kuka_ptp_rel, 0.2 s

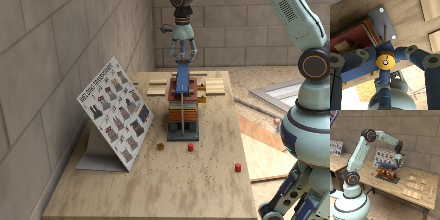R joints 36 22 90 5 62 117, 417 -303 222, 1 0 -100, -91 -41 0, 31, tips 0 -23 146, 20 12 147, -20 11 146. Torso joints 289. Base. Camera 655 1386 802, -8 -90 -43, -99 11 -4

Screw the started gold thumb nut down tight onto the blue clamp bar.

PTP_REL {A1 0.04, A2 -0.12, A3 0.16, A4 0.12, A5 -0.03, A6 -23.82}
GRIP(32.7)
SET_middle({middle_x -0.9, middle_y 0.4, middle_z 0.0})
